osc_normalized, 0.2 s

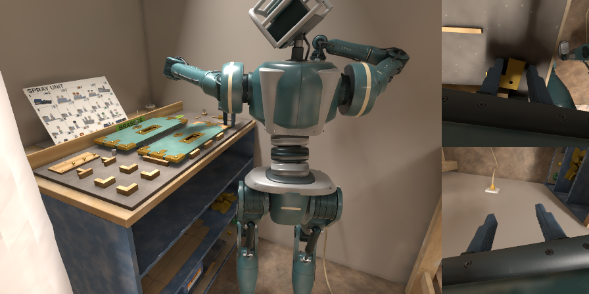R 359 -139 228, 0 0 -100, 0 100 0, 60. L 407 258 35, 0 0 -100, -50 -86 0, 37. Base. Camera -906 136 461, 91 12 -39, 12 -99 -1

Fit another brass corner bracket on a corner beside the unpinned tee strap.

[0.000, 0.000, 0.000, 0.000, 0.000, 0.000, -0.10, -0.001, 0.000, -0.002, 0.000, 0.000, 0.000, 0.71, 0.000, 0.000, 0.000]
